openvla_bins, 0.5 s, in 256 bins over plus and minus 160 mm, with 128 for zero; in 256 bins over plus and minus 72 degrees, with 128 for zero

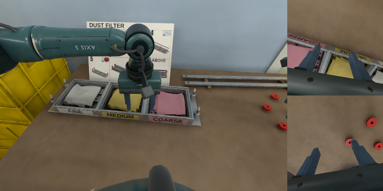R 471 40 446, 1 73 68, 56 -57 60, 70. L -10 34 450, 0 73 68, -100 -1 1, 63. Base. Head 6 43. Camera 464, 0 -73 -68

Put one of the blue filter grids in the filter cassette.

196 160 101 128 109 110 171 94 138 117 128 125 125 162 128 128 128 128 128
